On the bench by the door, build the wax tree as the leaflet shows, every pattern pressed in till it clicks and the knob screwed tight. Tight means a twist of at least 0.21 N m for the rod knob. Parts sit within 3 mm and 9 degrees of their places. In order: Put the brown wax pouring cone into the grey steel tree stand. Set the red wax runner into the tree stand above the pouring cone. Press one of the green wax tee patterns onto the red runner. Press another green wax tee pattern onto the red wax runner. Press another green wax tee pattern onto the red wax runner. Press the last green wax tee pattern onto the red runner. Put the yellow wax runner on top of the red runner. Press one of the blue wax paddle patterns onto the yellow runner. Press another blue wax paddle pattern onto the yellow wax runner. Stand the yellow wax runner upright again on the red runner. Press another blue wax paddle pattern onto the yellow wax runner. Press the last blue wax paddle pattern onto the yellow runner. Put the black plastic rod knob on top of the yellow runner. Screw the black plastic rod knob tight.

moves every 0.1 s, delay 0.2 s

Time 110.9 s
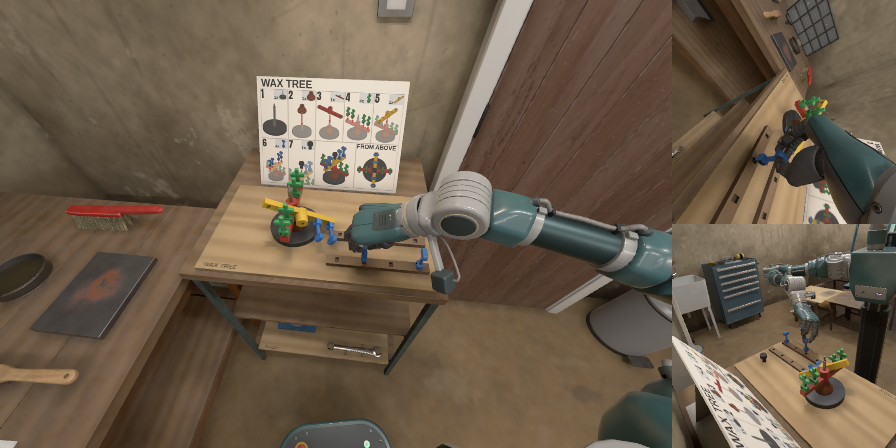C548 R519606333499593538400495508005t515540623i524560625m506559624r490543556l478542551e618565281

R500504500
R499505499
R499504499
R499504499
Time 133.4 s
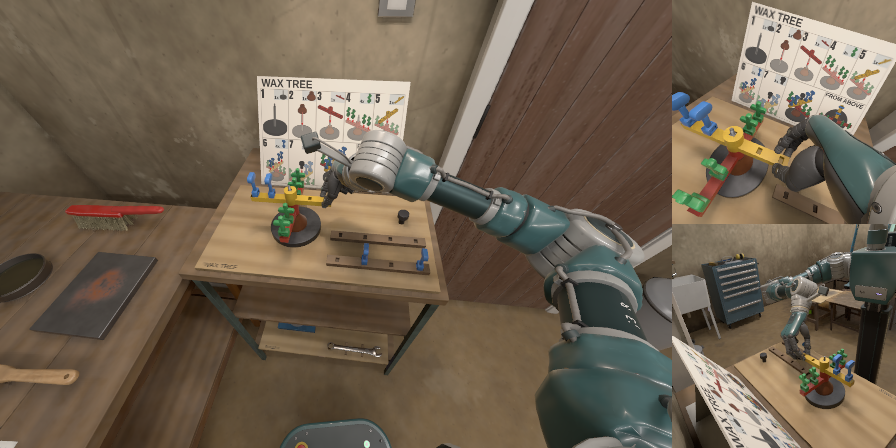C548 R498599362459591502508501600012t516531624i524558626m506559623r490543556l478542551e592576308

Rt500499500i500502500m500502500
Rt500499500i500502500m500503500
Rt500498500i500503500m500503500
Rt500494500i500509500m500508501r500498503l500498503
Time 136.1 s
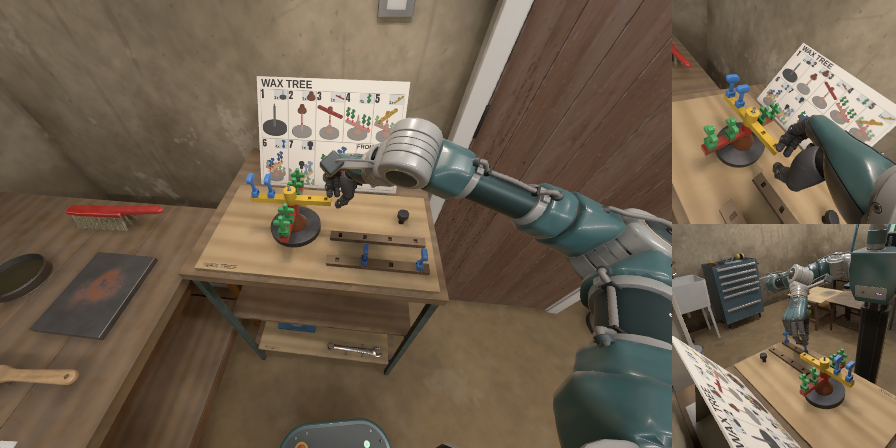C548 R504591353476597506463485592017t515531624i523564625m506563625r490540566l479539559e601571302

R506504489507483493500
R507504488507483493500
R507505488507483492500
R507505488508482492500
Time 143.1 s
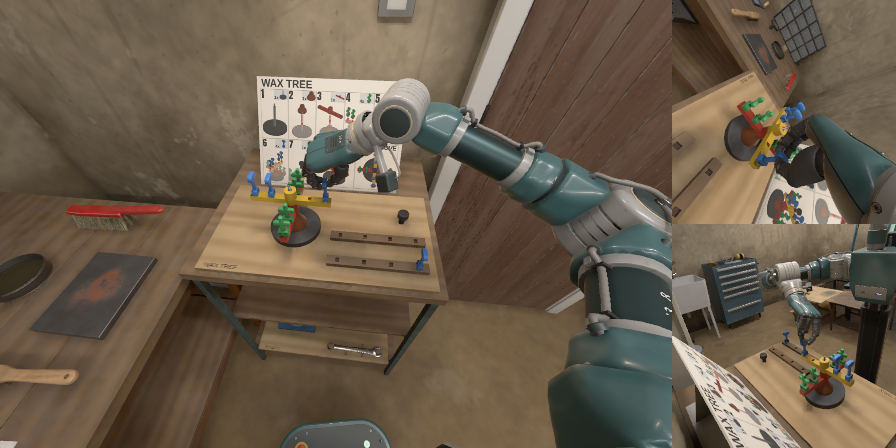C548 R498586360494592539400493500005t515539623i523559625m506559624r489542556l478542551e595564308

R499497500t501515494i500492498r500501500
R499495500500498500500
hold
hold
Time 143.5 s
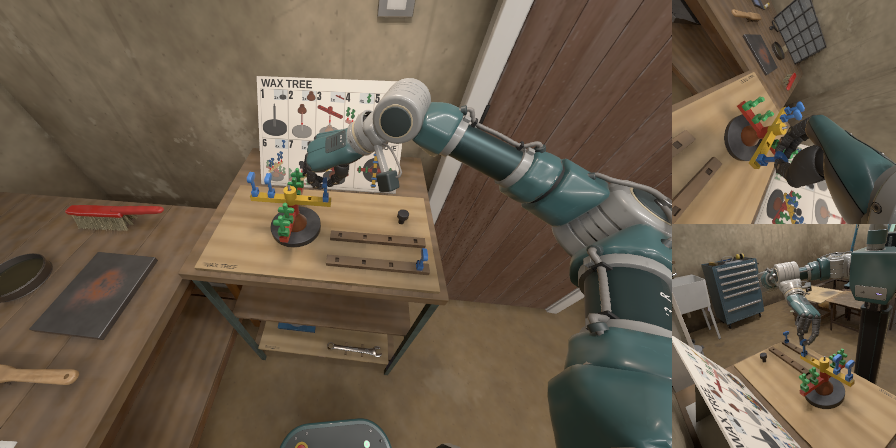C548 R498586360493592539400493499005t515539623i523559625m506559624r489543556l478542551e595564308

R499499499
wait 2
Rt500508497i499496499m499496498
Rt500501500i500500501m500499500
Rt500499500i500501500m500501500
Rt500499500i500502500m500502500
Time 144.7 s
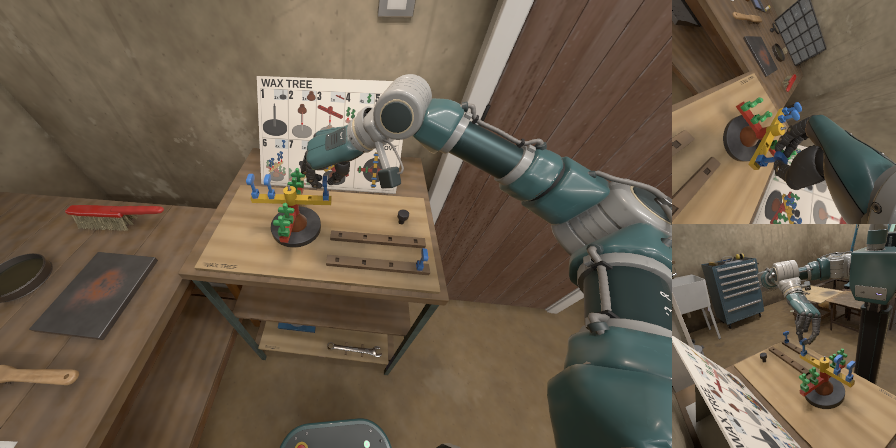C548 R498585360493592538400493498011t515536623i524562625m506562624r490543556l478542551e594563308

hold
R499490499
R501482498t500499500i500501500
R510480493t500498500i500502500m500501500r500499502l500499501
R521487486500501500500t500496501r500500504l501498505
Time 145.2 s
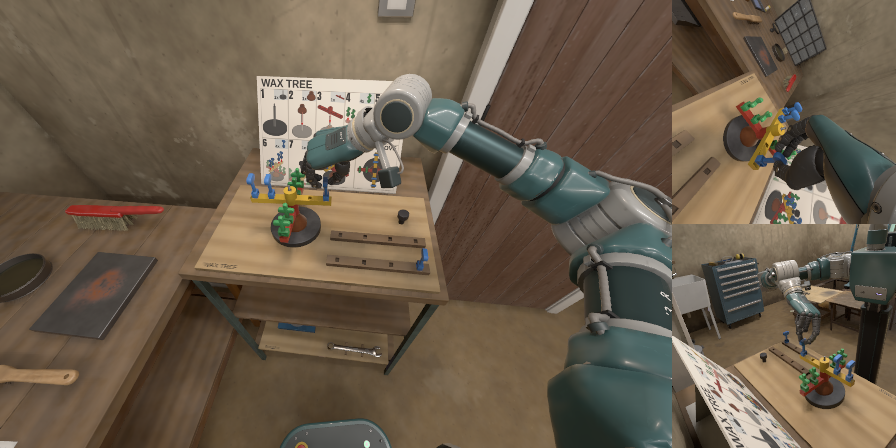C548 R498584360493592538400493498012t515535623i524562625m506562625r490543556l478542551e594563308

R533497479500502500500t500496501m500502500r500499504l500499503
R540506475499503499500m500501501r500498506l501498505
R544513473499503499500t500498501r500498505l500500503e537501460
R543515473499503499500i499500500r500500503
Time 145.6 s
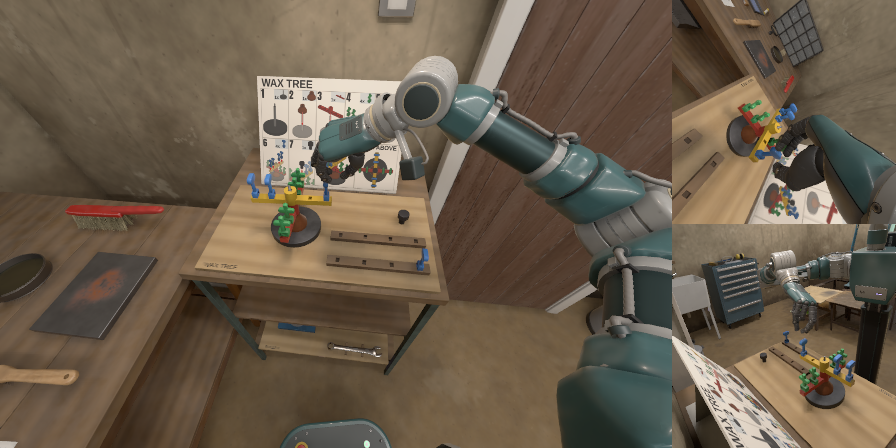C548 R506578356493592539400493499016t515532624i524564625m506563625r490542559l478541554e601561303

R542517473t500499500r500500502l500500502
R542519474500502499500r500500502
R542521474500503499500
R541522474500503499500l501500501
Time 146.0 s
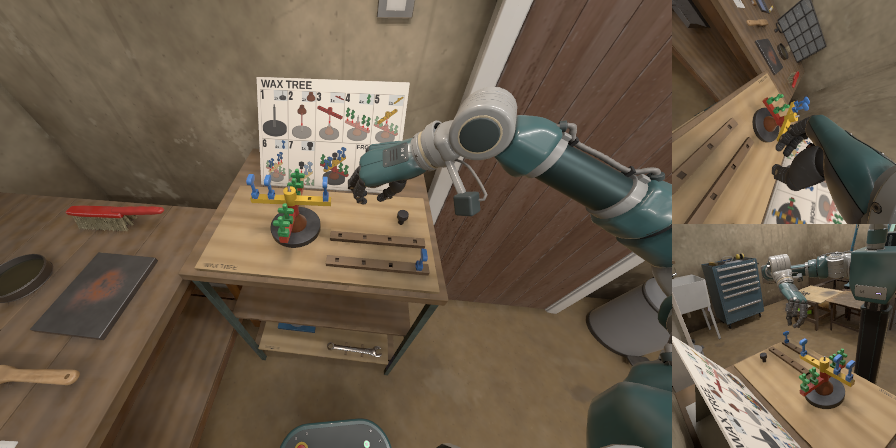C548 R523585345495592538400494503019t515530625i524564625m506564626r490541564l478540557e615562286

R539524475499502499500
R536526477499502500500l501499501
R529527482
R520524487
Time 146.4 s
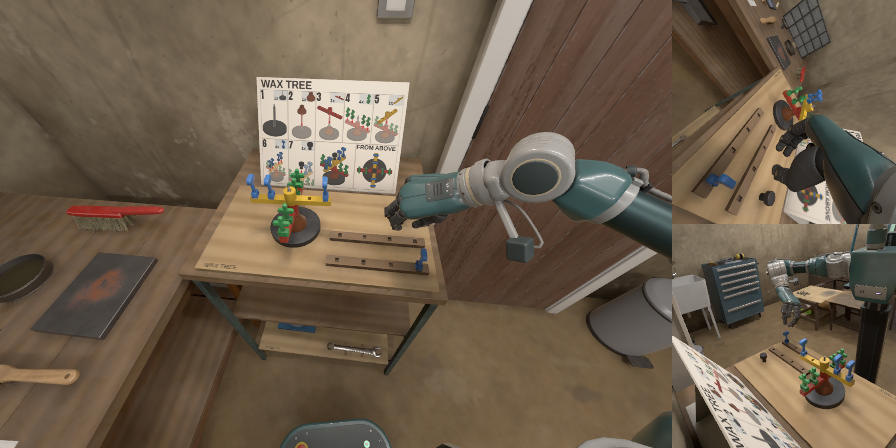C548 R540594336498592538400495506019t515530624i523564625m506564626r490541566l479540559e625560264

R510517493500500499500
R503511497
R500505499
hold
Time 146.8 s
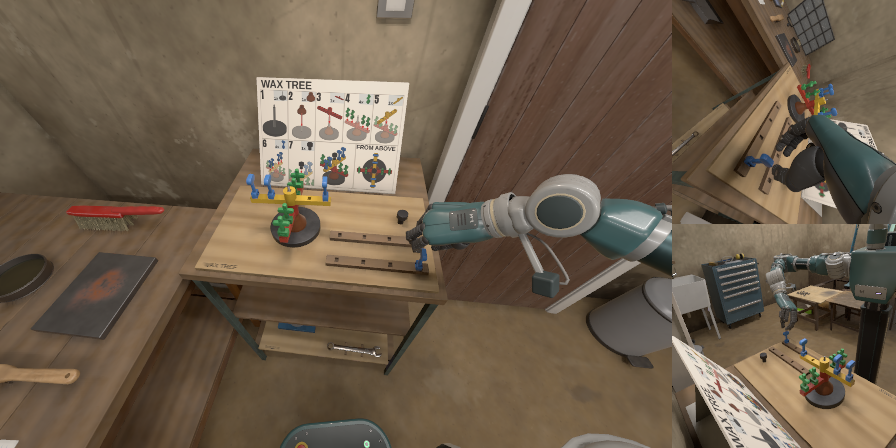C548 R549603330498592538400495508019t515530624i523564625m506564626r490541566l479539560e628556252

hold
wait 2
R498505499500501500500
R498510498t500502500i500499500m500497499
R499513498500501500500i500501500m500498499
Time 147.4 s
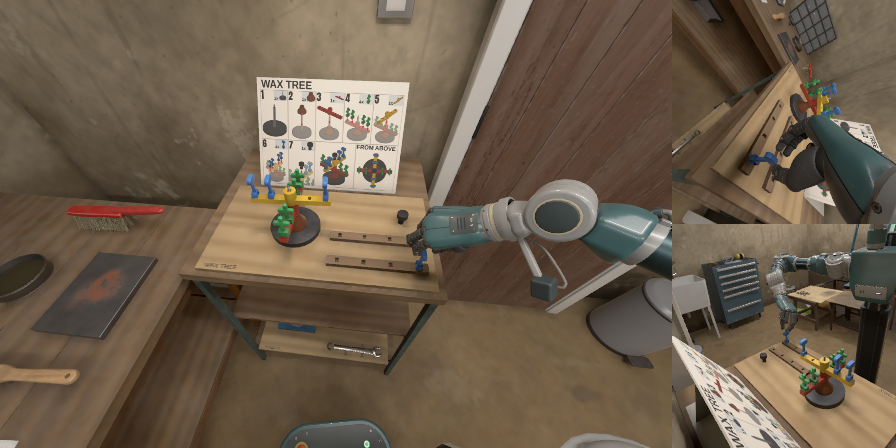C548 R550605330498592538400495508019t515530624i523564625m506564626r490541566l479539560e628556251

R499511499t501509498i500497499m500496498r500500498l500501498
R499507499t500499500i500499500m500501500r500499500l500501500
Rt500505499i500498500m500498500r500500499l500500499
R499500499t499497501i500501501m500501501r500500501l500500501
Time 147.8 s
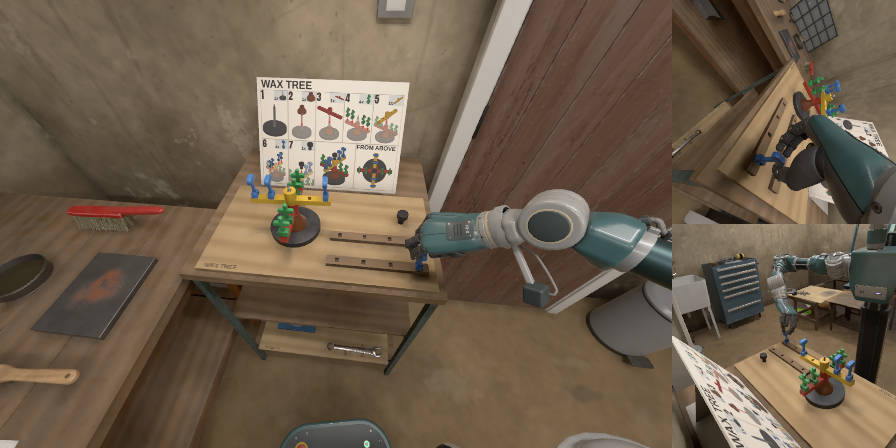C548 R550609330499593538401495509015t515533624i523563625m506561624r490541566l479539559e628556252

Rt500499500
Rt500506498i500497499m500497499r500500499l500500499
Rt500503501i500496500m500496501r500500501l501500500
Rt500501501i500496500
Rt500497500i500501500m500501500r500500501
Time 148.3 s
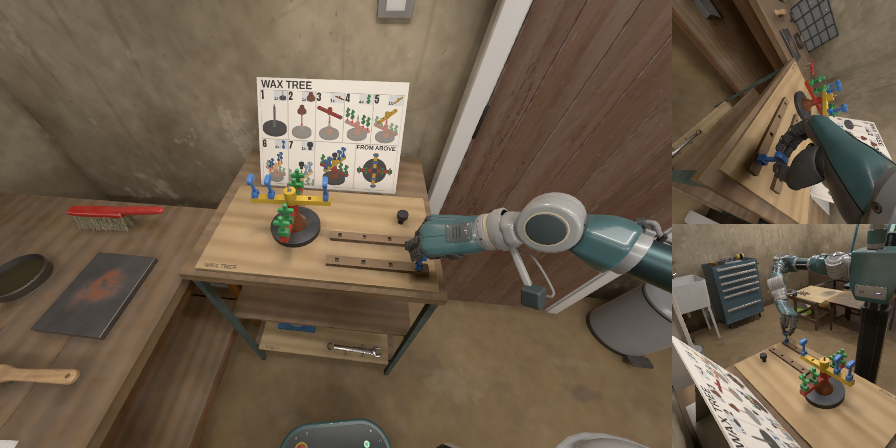C548 R550610330499593538401495509012t515535623i523562625m506561625r490540566l478539559e628556252

Rt501507497i499498499m500498498r500500498l500500499
Rt502515494i499495497m499494496r500500497l500500497
Rt502520493i499490497m499490496r500500497
R499498499t501517494r500500497l501500497
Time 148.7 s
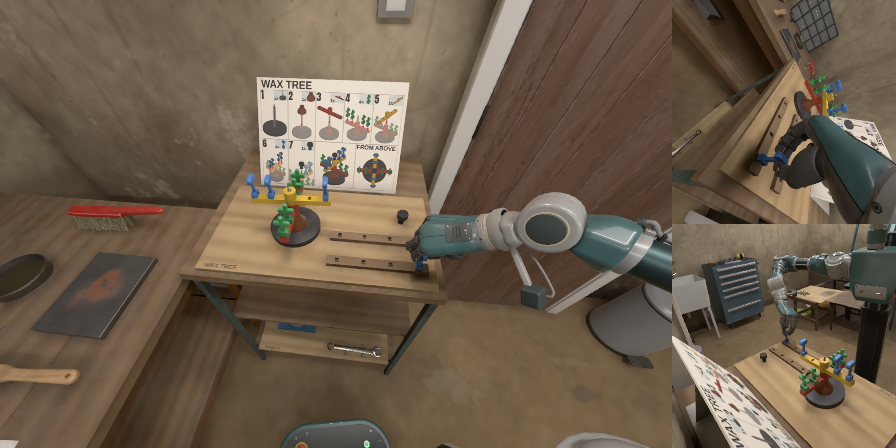C548 R550610330499593538401495509009t515536623i523560625m506559625r490540566l479539559e628556252

R499493499r500500497
R497485500r500500497l501501498
R490475503r500500497l500500498
R481468507l500500498
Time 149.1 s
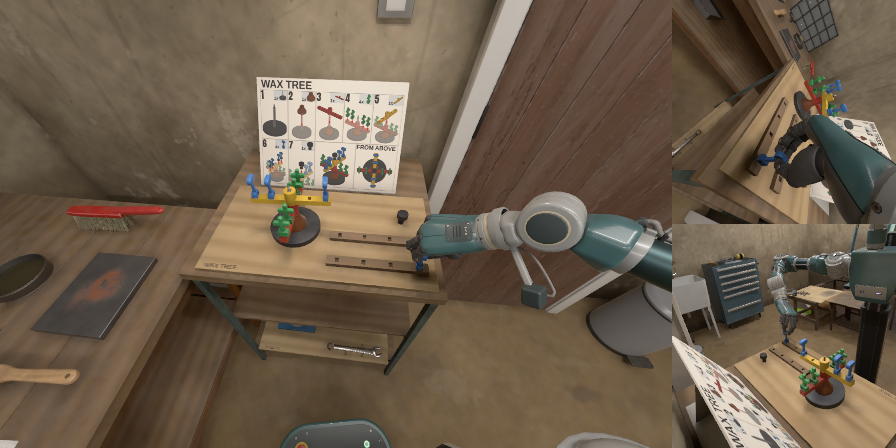C548 R550609330499592538401495509005t515538623i524559625m506557625r490540562l479540555e628556251

R472462513500499500500r500501497l500500498
R467459516
R463459517500499500500e486506548
R462460518500499500500r500501499l500501499
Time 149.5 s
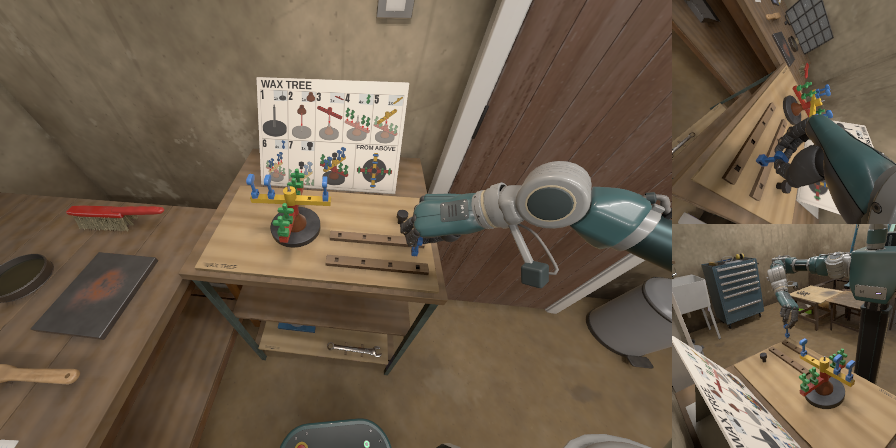C548 R544597333499592538400495508005t515538623i524558625m506557625r490540559l479540553e626559259

R461462518
R459464518500499500500
R458466519r499501499l500501499
R457467520501498500500
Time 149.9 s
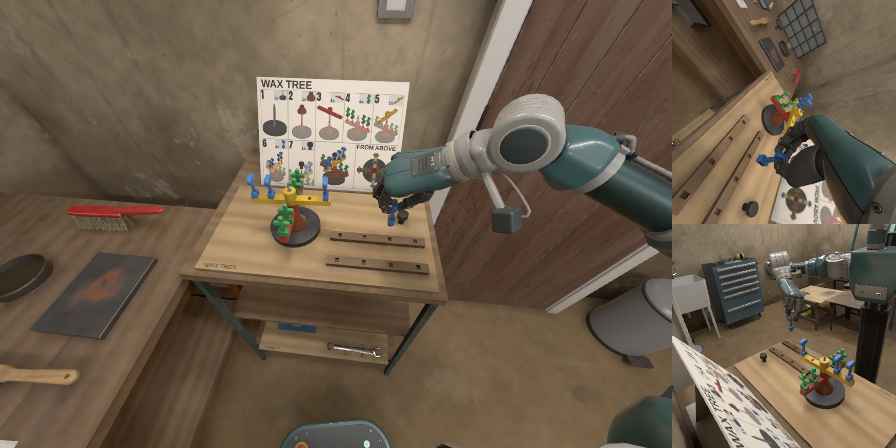C548 R529581341498593538400495507005t515538623i524558625m506557625r490541557l478541552e619560280

R455471521e464487543
R453476521e461486539
R451485522500499500500e458488536
R451496522
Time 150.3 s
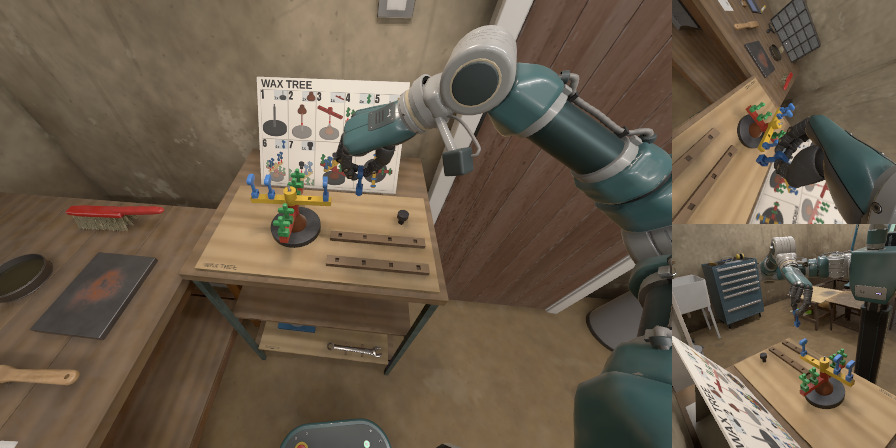C548 R512568349497593538400495505005t515538623i524558625m506557625r490542556l478542551e605557300

R458516520500499500500
R467532515501499500500
R481540508
R491536503
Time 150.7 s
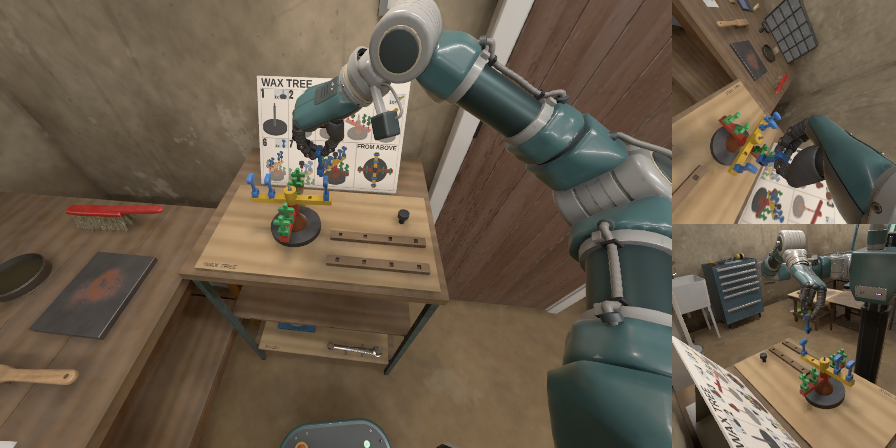C548 R494566358497593537400495504005t515538623i524558625m506557625r490542556l478542551e589553313

R497525500
R498515499
R498506498
R499502499
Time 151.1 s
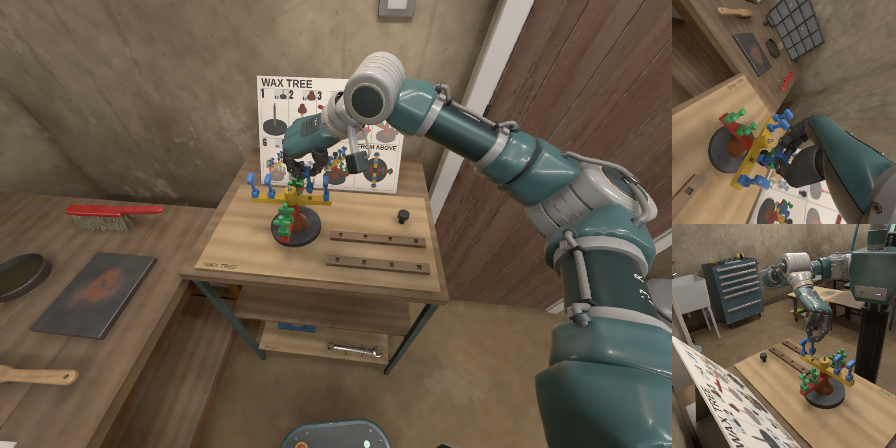C548 R489580361497593538400495503005t515538623i524558625m506557625r490542556l478542551e586560314

R500500499
hold
hold
hold
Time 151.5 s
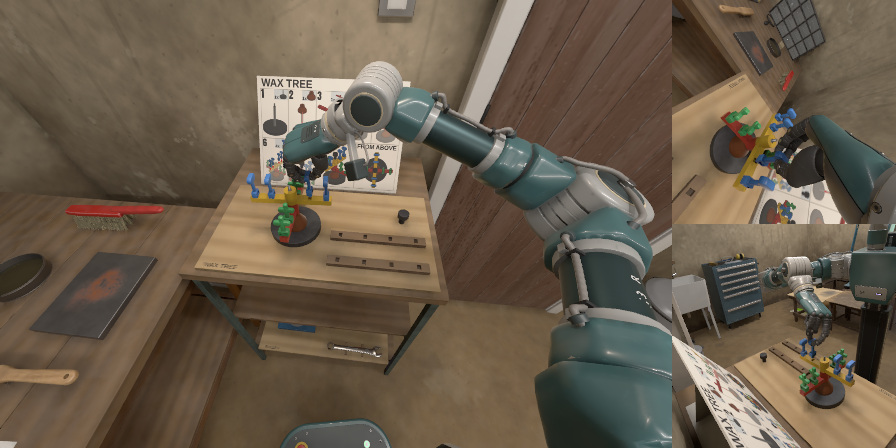C548 R489582361497593538400495503005t515538623i524558625m506557625r490542556l478542551e586561314

hold
R499501500499496501500
R499502500498492501500
R499504501
R498504500499497500500
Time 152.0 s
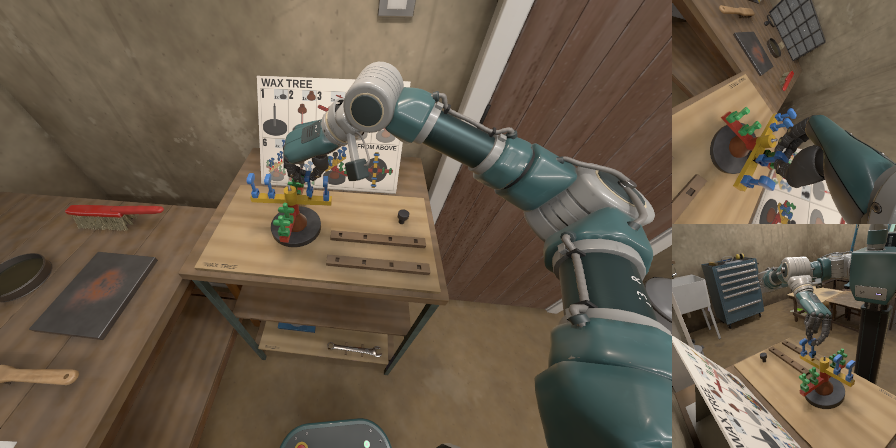C548 R489582361496593537400495502005t515538623i524558625m506557625r490542556l478542551e586562314

R498504501
R498503501
R499504500
R499504498
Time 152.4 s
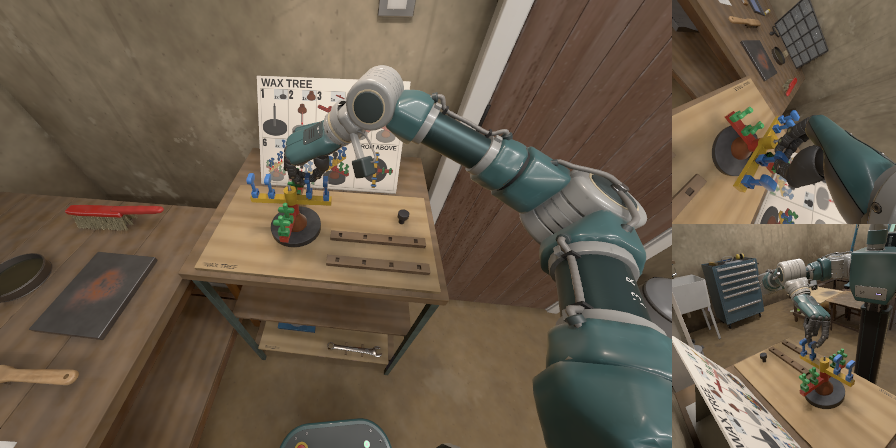C548 R488584361493593535400494496005t515538623i524558625m506557625r490542556l478542551e586563314

R499503498
hold
Ri498491497r500501500
hold
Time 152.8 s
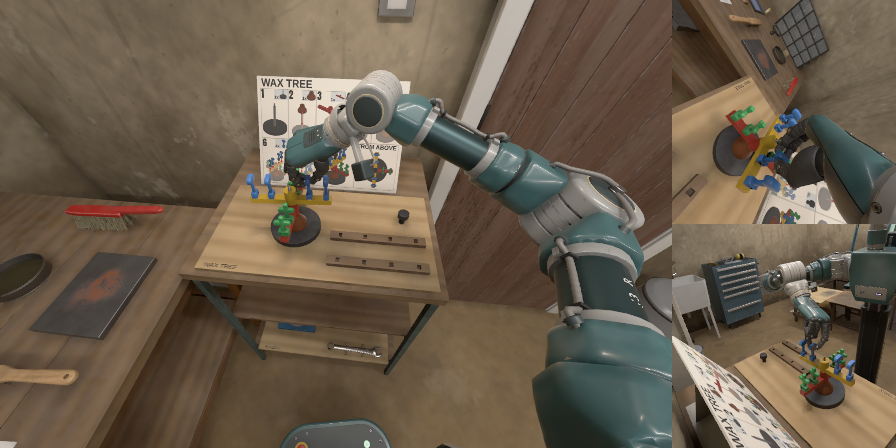C548 R488585361493593535400494496005t515538623i524558625m506557625r490542556l478542551e586564314

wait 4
R499501499
hold
hold
hold
R499502499
R499503499e502498499
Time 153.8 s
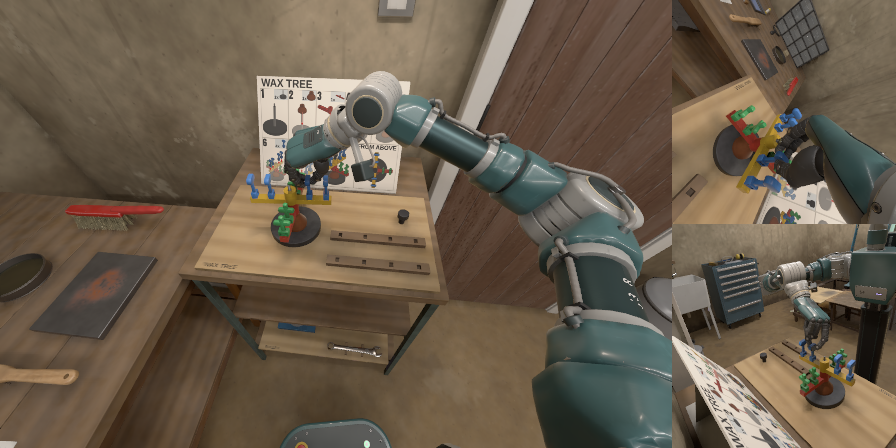C548 R488586362493593535400494496005t515538623i523558625m506557625r490543556l478542551e586564314

R499504499
R499505499
R499506499
hold
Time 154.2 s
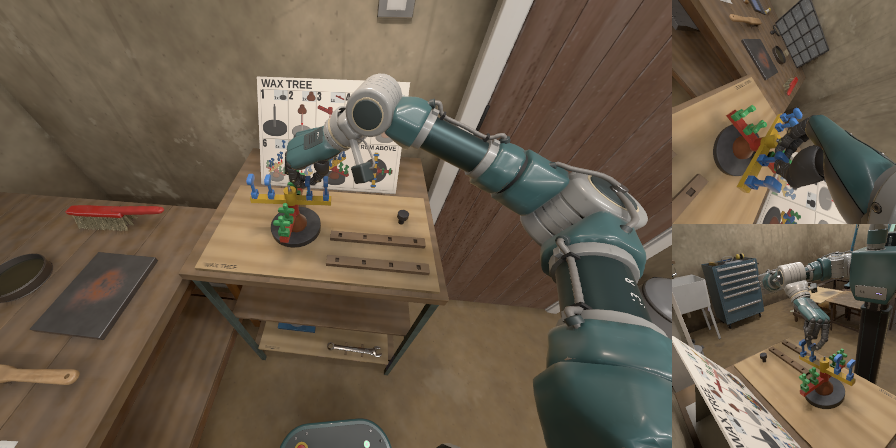C548 R488586362493593535400494496005t515538623i523558625m506557625r490543556l478542551e586564314

R499505499
R499503499
R499501499
R498500499
R498499499
hold
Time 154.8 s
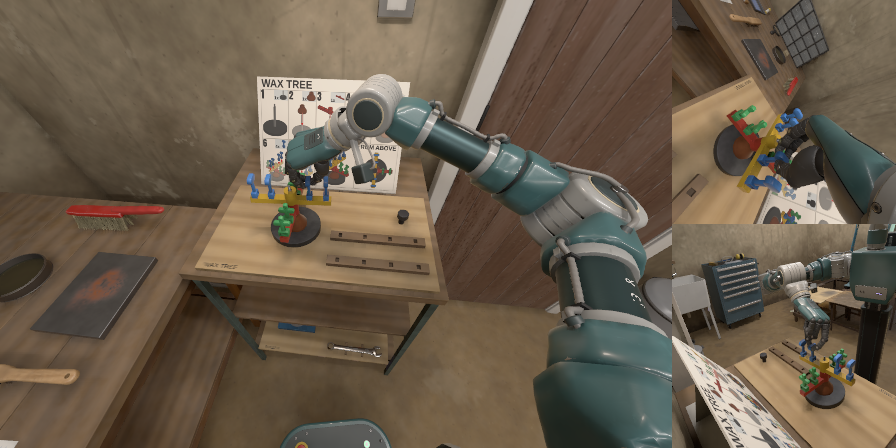C548 R488586362493593535400494496005t515538623i523558625m506557625r490543556l478542551e586564314

hold
hold
hold
R499500499500501500500
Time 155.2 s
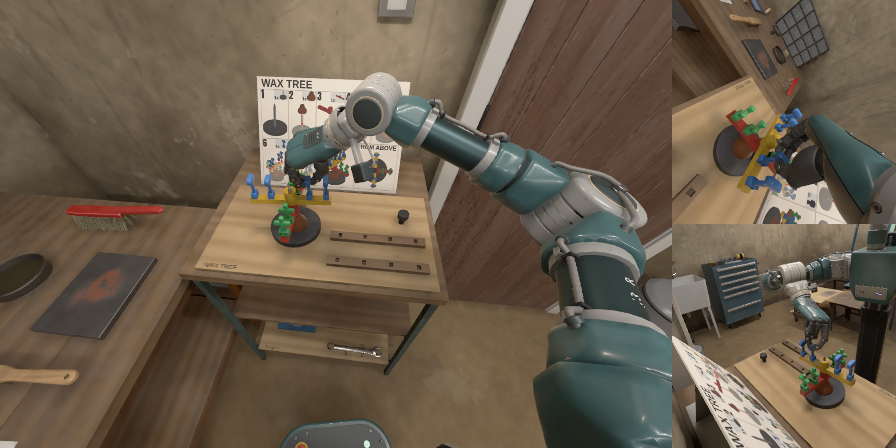C548 R488586362493593535400494496005t515538623i523558625m506557625r490543556l478542551e586564314

R499500498500502500500
R499500498500503500500
R499500498
R499500498500502500500
hold
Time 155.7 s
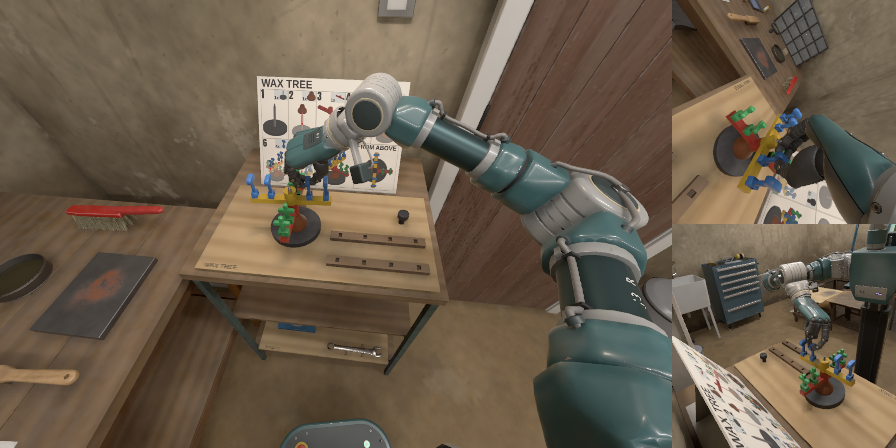C548 R488586361494593535400494498005t515538623i523558625m506557625r490543556l478542551e586563314

hold
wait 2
Rt501509497i499495498m500495498
Rt499500500i500499500m500499500
Rt500499500i500501500m500501500
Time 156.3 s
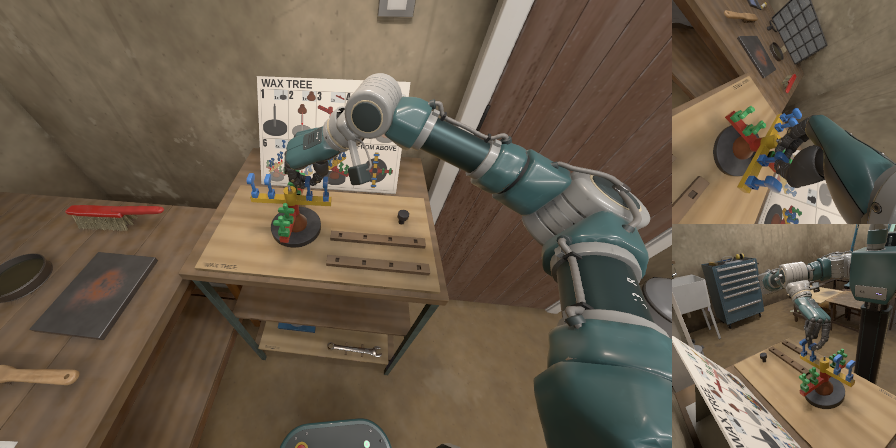C548 R488586361494593535400494500005t515538623i523558625m506557625r490543556l478542551e586563314

Rt500499500i500502500m500502500
Rt500499500i500503500m500503500
Rt500498500
hold
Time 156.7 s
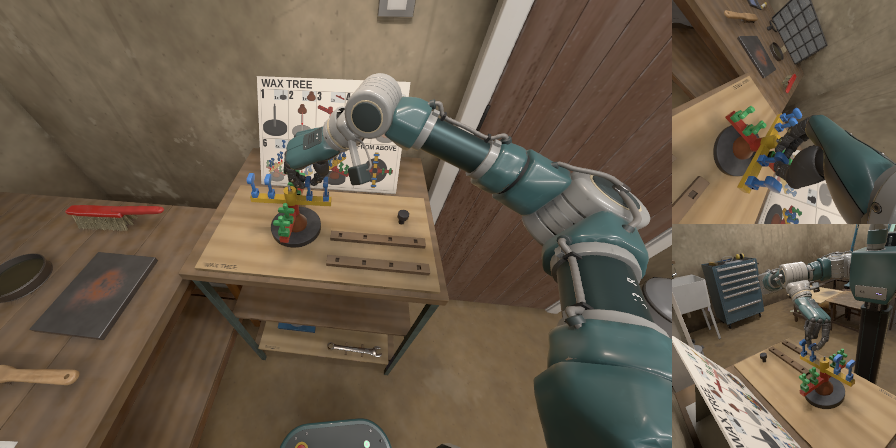C548 R488586361494593535400494500009t514535624i523560625m506559625r490543556l478542551e586563314

Rt500498500m500502500r500499502l500499503
Rt501498500i500501500r500498506
Rt501497500r500499505l501498506
Rm500501500l500499504
Rr500500502l500500503
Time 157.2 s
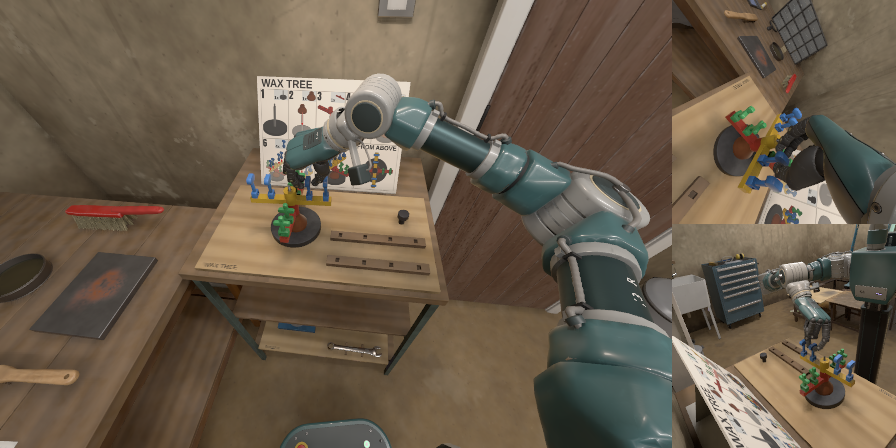C548 R488586361494593535400494500014t514533624i523562625m506562625r490542559l478541553e586563314

Rr500500502l500500502
R499498499r500500502
R499490499t500500501r500500502
R498481501t500496501i501504500m501504500l501500501
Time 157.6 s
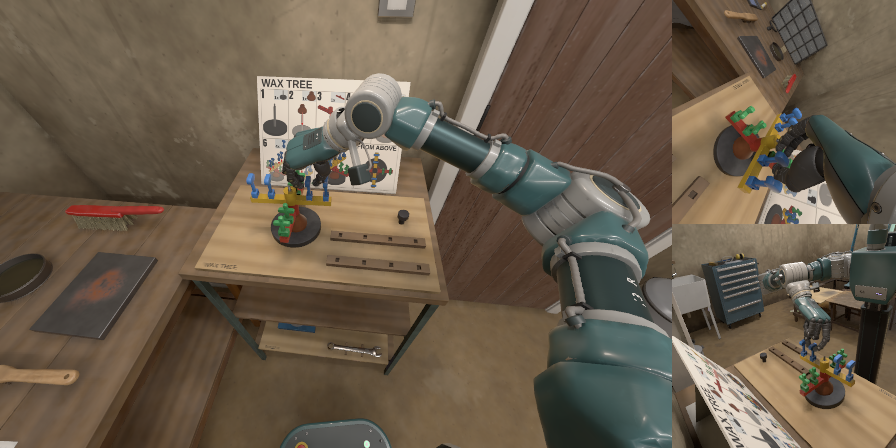C548 R488586361494593535400494500017t515531624i523562625m506563625r490541563l478540558e586563314

R494479510500501500500t500490500i501510500m501510500
R489486523500503499500t500485500i500515500m500515500r500499501
R483503535500505499500l500499501
R480519541500505499500r500499501
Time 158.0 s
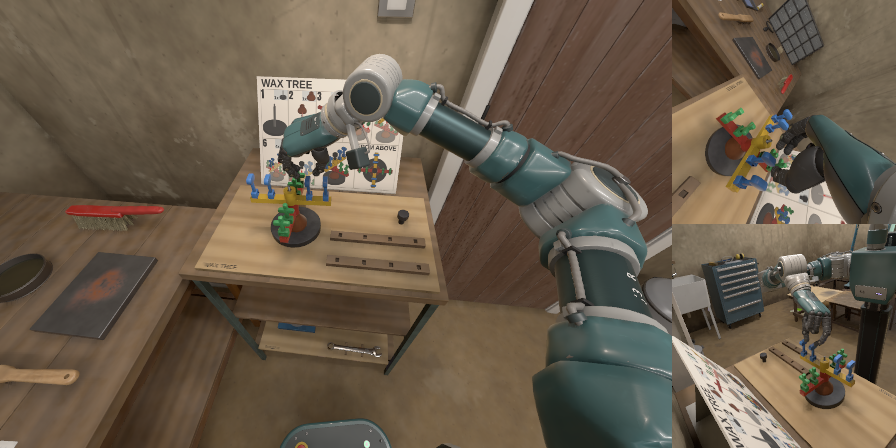C548 R487580364495593535400494501030t515525624i524569625m507569625r490541565l479540559e584561315

R482527537500505499500
R487527528
R493520516501502500500
R497513506e496504501
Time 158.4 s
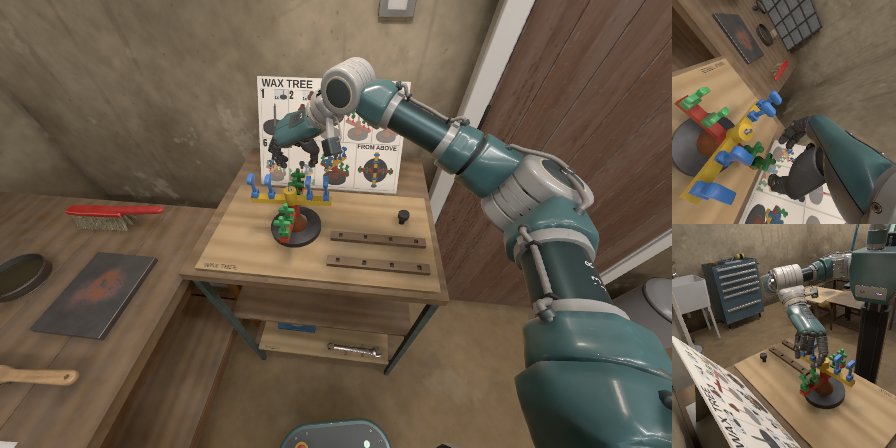C548 R481586379498594534400496508048t515515624i523578625m506579625r490540566l478539560e573562320

R498506501
hold
hold
hold
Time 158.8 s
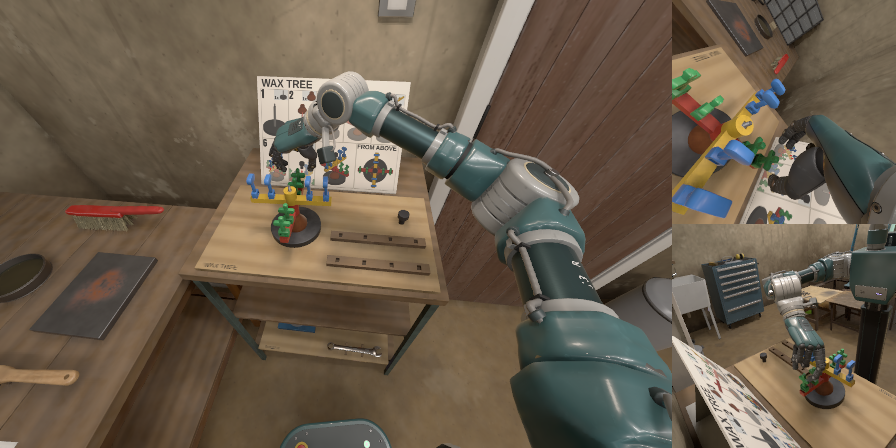C548 R479591382499594535400495508048t515515624i523578625m506579625r490540566l478539560e570564321

hold
R499506498500499500500
R499513498
R498516499500499500500
R497512499
